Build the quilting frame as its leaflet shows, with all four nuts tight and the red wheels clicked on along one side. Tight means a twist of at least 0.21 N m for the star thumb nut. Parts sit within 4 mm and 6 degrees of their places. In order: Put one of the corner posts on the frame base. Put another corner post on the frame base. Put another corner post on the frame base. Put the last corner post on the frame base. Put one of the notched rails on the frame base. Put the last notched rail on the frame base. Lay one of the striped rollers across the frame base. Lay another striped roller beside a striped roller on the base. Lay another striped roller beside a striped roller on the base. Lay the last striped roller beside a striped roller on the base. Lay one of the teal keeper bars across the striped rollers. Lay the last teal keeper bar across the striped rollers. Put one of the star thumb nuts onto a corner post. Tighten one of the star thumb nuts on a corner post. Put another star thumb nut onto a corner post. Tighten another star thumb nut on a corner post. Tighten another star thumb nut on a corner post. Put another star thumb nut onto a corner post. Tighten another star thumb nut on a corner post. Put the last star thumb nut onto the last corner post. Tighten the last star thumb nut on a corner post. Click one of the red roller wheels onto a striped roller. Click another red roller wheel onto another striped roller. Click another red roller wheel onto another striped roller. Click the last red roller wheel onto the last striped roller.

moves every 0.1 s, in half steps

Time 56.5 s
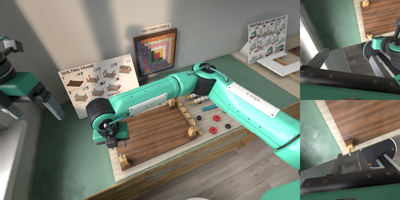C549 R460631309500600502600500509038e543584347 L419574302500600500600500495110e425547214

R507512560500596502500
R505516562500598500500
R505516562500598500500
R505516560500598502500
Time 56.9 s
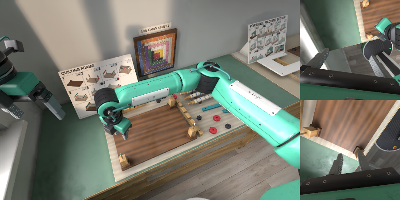C549 R461634322500600501581501441038e548586350 L419574302500600500600500495110e425547214

R505516562500598502500
R505516562500600500500
R505516562502600500500
R505516560502598500500
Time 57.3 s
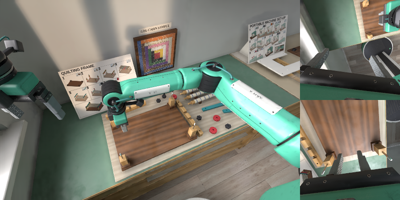C549 R461638335500600501521502402038e552588353 L419574302500600500600500495110e425547214

R505516560500598500500
R505516562500600502500
R505516562502600502500
R505514562502598500500
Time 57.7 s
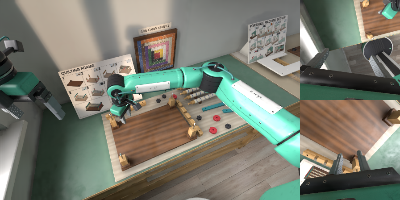C549 R462642349500600502451501413038e555590354 L419574302500600500600500495110e425547214

R505514560500598500500
R505516560500600500500
R505516560500600500500
R505516560502598500500
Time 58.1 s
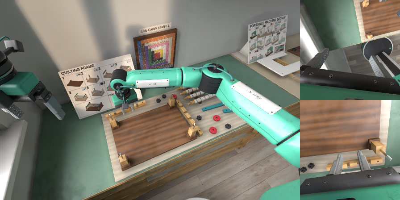C549 R463645362500600501405501467038e555591355 L419574302500600500600500495110e425547214

R505516562502598500500
R503516562500598500500e486502493
R503516560500598502500e486504491
R503514560502598500500
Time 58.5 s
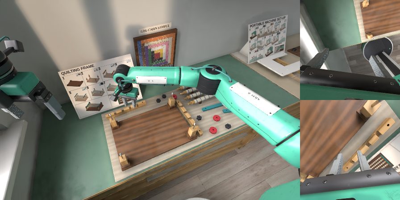C549 R463649375500600501407500538038e554592354 L419574302500600500600500495110e425547214

R505518558502596500500
R505520554502588500500
R504524542500568500500
R503526528500548500500
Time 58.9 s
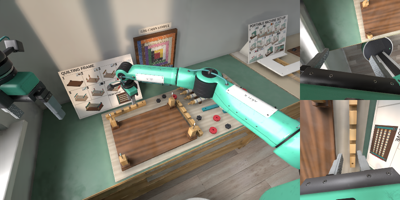C549 R463653387500600501447499585038e550595352 L419574302500600500600500495110e425547214

R503522514502526500500
R504516504502510500500
R502508498
hold
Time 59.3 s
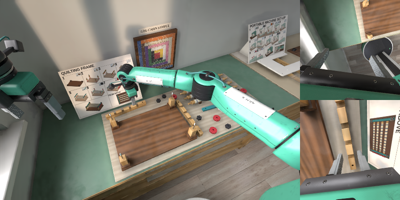C549 R463657389500600501458499591038e549597351 L419574302500600500600500495110e425547214

hold
hold
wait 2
R504496496
hold
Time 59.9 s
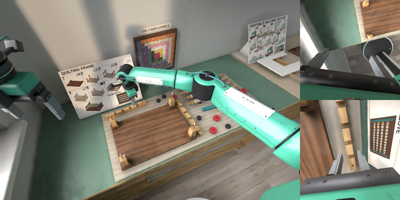C549 R464657389500600501458499591038e549597351 L419574302500600500600500495110e425547214

hold
hold
R502508496
R502518496500500502500
R502534498
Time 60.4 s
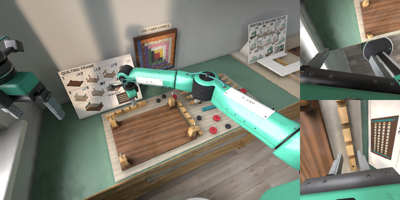C549 R463659388500600501458499591038e549598351 L419574302500600500600500495110e425547214

R502546498
R502546498
R502538498
R502524498
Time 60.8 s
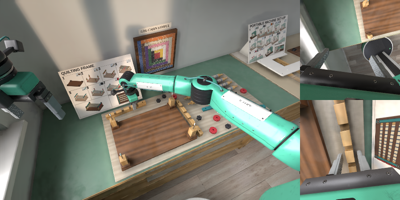C549 R463669389499600501458499591038e548603350 L419574302500600500600500495110e425547214

R502512498
hold
hold
R504498498500500500462
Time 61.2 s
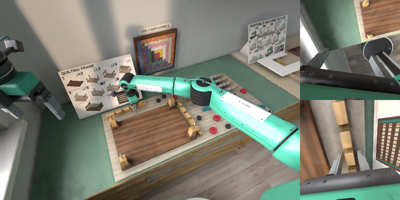C549 R463670389499600501458499591038e548604350 L419574302500600500600500495110e425547214

hold
hold
hold
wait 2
R502488498
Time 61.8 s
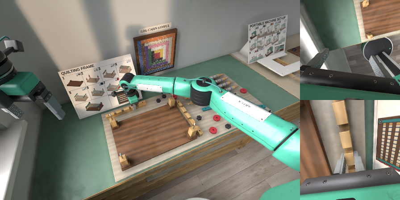C549 R463670389500600501458499591021e548604350 L419574302500600500600500495110e425547214

R502476498
R502450498
R502424498
R502396498
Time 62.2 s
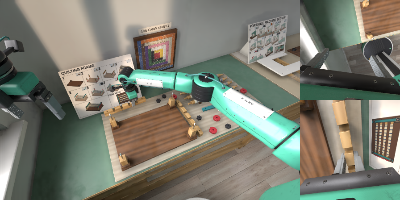C549 R463659389500600501458499591021e549599351 L419574302500600500600500495110e425547214

R502380496
R502370494500498500500
R500372490500494500500
R495386474500480500500
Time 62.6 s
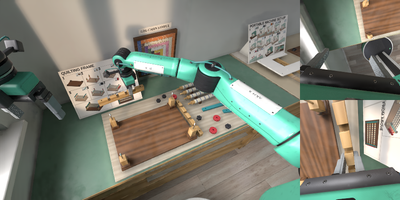C549 R463633387499600501455498589021e550586352 L419574302500600500600500495110e425547214

R486408455498462500500
R477436431498442500500
R470460412500426500500
R467480402500418500500
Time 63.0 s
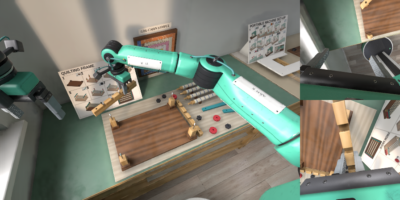C549 R457621372500600501420499560021e548579350 L419574302500600500600500495110e425547214

R467492400498416500500
R467502400498416500500
R467512402500418500500
R468528408500420500500
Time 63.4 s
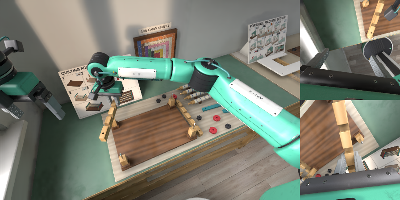C549 R450623351500600501400500503021e543579346 L419574302500600500600500495110e425547214

R474542421498424500500
R481548439498440500500
R488546459498458502500
R495536478498478502500
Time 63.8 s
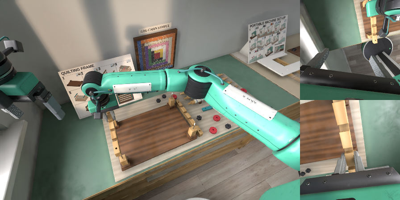C549 R445633340501600501407501463021e538584343 L419574302500600500600500495110e425547214

R500522492500492500500
hold
R504500498500500500500
hold
hold
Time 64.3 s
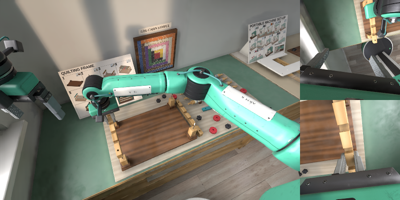C549 R445635339501600501407501462021e538586343 L419574302500600500600500495110e425547214

hold
hold
hold
R504498502
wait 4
R502498498500500502500
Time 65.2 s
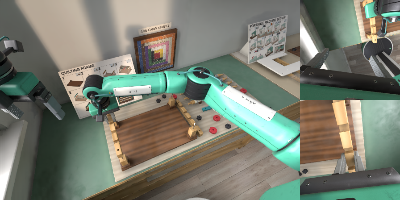C549 R445635340501600501407501462021e538586343 L419574302500600500600500495110e425547214

hold
R504500498
R504504498
R502508498
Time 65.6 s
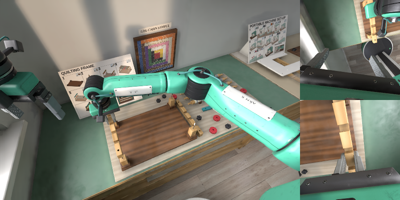C549 R445636340500600501407500462021e538586343 L419574302500600500600500495110e425547214

R502508500
R502508500
R502508500
R504508498
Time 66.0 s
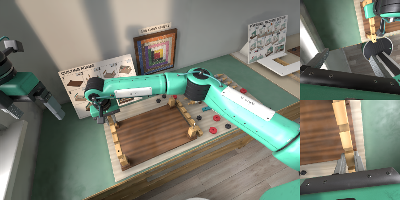C549 R445638340500600501407500462021e538588343 L419574302500600500600500495110e425547214

R504508498
R504508498
R502508498
R502510500
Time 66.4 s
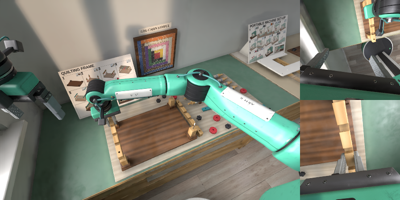C549 R445641340500600501407500462021e538589343 L419574302500600500600500495110e425547214

R502510500
R504508500
R504506498500500502500
R502508498
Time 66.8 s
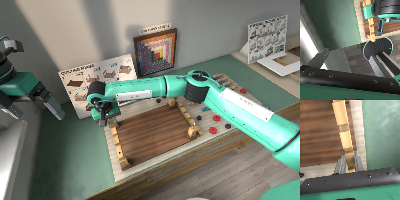C549 R445643340500600501407500462021e538590344 L419574302500600500600500495110e425547214

R502508500
R502508500
R504508498
R504510498
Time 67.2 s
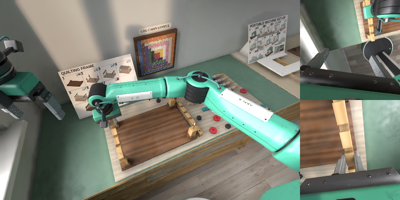C549 R445645340499600501407500462021e538591344 L419574302500600500600500495110e425547214

R504508500
R502508500
R502508498
R502510498
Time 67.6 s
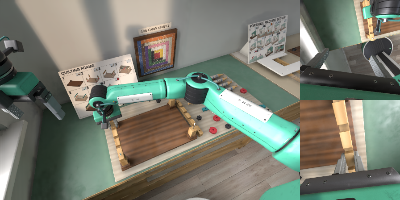C549 R445648340499600501407500462021e538593343 L419574302500600500600500495110e425547214

R502508500
R502508500
R504504498
hold
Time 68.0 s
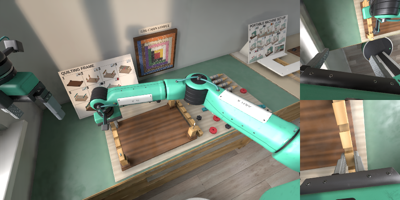C549 R445650340499600501407500462021e538594343 L419574302500600500600500495110e425547214

hold
R502498500
hold
R502498500500500500515
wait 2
